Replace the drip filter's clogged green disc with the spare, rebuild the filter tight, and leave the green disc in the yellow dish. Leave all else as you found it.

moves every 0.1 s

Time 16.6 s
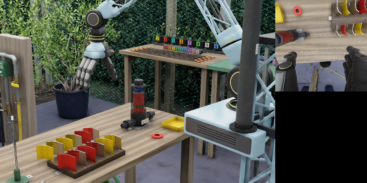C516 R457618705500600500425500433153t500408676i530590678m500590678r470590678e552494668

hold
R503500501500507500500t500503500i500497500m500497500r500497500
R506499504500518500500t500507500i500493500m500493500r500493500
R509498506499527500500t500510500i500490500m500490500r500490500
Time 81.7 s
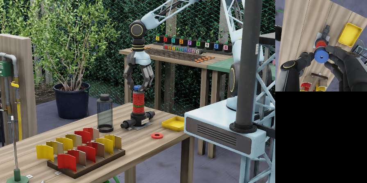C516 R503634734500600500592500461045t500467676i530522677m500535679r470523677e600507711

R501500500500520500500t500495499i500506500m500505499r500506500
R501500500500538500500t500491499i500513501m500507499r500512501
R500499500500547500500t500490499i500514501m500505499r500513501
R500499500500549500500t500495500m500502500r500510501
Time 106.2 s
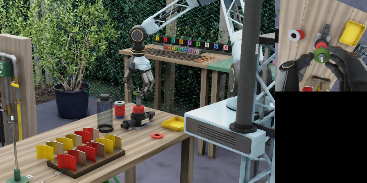C516 R503638734500600500590500457049t500465675i530526677m500538678r470526677e601511715

R503462499500516500500
R508459499500527500500
R522469497500535500500
R537486496500538500500
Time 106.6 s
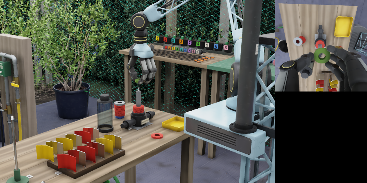C516 R507623734500600501570501429049t500466675i530526677m500538678r470526677e604500703

R548503496499537500500
R551513496499534500500
R552518496499532499500
R552518495500531499500t500508498i500498500m500489498
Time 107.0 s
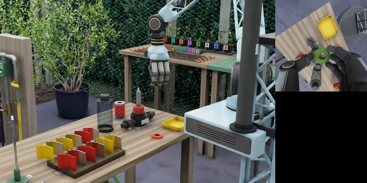C516 R527627732500600500526500403049t500466675i530526677m500538678r470526677e611491689

R551518495500531499500
R549521495500532500500
R542530496500534500500
R533539497500535499500
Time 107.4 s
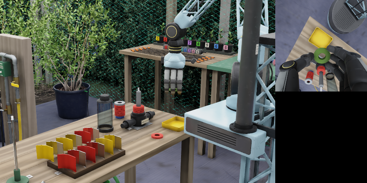C516 R548637730499600500479500402049t500466675i530526677m500538678r470526677e613486681

R518546498500533499500
R507547500500530499500
R501538499500523499500
R500525500500515500500
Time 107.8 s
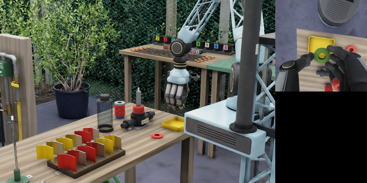C516 R552656729500600499440500420049t500466675i530526677m500538678r470526677e606491690

R500511500501507500500
R500503500
hold
hold
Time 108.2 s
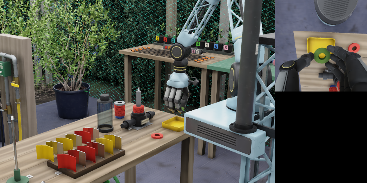C516 R552659729500600500435500424049t500466675i530526677m500538678r470526677e603492692

hold
hold
hold
R500509501
R499519502
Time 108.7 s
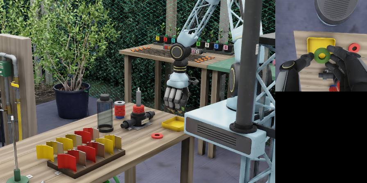C516 R552660730500600500435500424049t500466675i530526677m500538678r470526677e603493693

R498529503500499500500
R498533504500499500500
R499531502
R499526501
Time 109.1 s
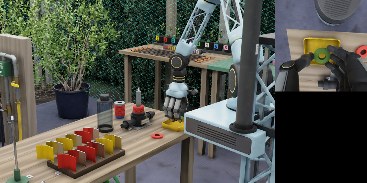C516 R552673731500600500436500423049t500466675i530526677m500538678r470526677e597501703

R500518500
R500512500t500506499i500498499m500492499
Rt500502500i500499500m500497500
Rt500499500i500501500m500501500
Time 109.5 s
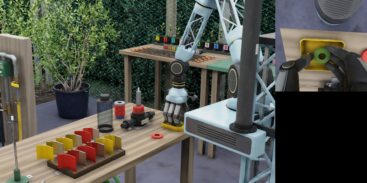C516 R552678731500600500436500423050t500466676i530526677m500539679r470526677e593504706

R500500500r500501500
Rt500499500i500502500m500501500r500502500
R500500500t500499500m500501500
Rt500497500i500504500m500503500r500504500
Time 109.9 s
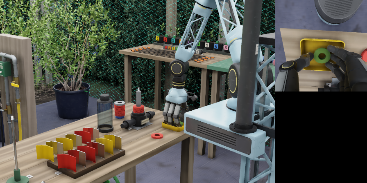C516 R552678731500600500436500423053t500464676i530527677m500540679r470527677e593504706

Rt500494500i500508501m500506500r500509501
Ri500510501m500504500r500510501
Rt500497500m500501500r500509501
Ri500505500
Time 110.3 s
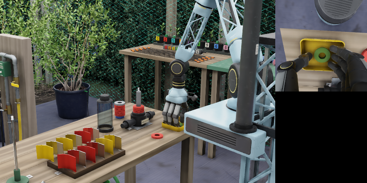C516 R552678731500600500436500423062t500459676i530536678m500545679r470536678e593504706

R500498500m500497500
R500489500
R500479500i500501500m500497499
R500476500m500497499
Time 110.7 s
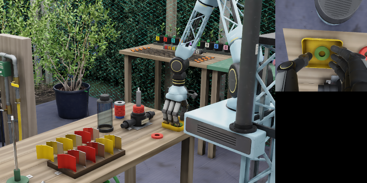C516 R552674731500600500436500423060t500459676i530538678m500542678r470538678e595501703

R500479500m500497500e516490490
R500488500m500498500
hold
hold
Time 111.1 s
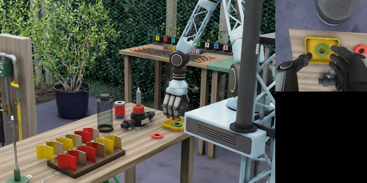C516 R552668731500600500436500423057t500459676i530539678m500539678r470538678e599498700

hold
Rt500499500i500501500r500501500
Rt500492503i500512502m500507502r500512502
Rt500475505i500537502m500524504r500537502
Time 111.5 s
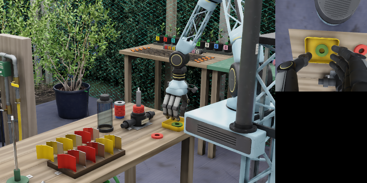C516 R552668731500600500436500423064t500456677i530545679m500542679r470544679e600498700

Rt500459503i500566491m500535503r500566491
Rt500456498i500572477m500543498r500573477
Rt500470496i500550478m500531496r500550478
Ri500520488r500520488
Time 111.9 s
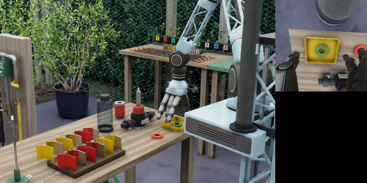C516 R552668731500600500436500423151t500414678i530619661m500587679r470619662e600498700

Rt500490497i500508494r500509493
Rt500495498i500504496
R500499500t500499499m500499500
R500496499t500505500m500495500
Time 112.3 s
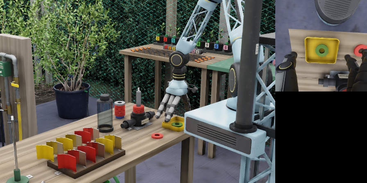C516 R552668731500600500436500423153t500409676i530624657m500589678r470625657e600498700

R499492498500501500500t500508500m500492500
R498490498t500510499m500490499
R498490498500502500500t500510499m500490499
R497490496500503500500t500509499m500490499
